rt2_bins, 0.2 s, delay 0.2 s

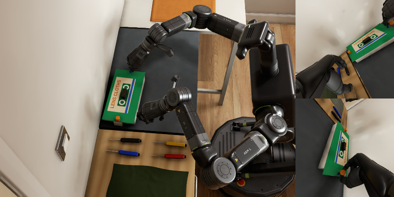R 691 -106 81, 40 -20 -90, 46 89 0, 6, tips 15 31 124, 16 60 125, 6 45 63, -10 43 56, -22 41 51. L 568 195 138, 0 0 -100, -100 -1 0, 56, tips 15 -11 124, 24 -82 125, 6 -82 125, -10 -40 66, -21 -39 60. Base. Camera 463 919 1399, 9 -54 -84, -99 -11 -4

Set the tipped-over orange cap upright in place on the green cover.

0 130 128 128 140 148 112 255 128 128 128 128 128 128 128 128 128 128 128 128 128 128 128 128 128 128 128 128 128 106 128 128 128 128 128 128 128 128 128 128 128 128 128 128 128 128 128 128
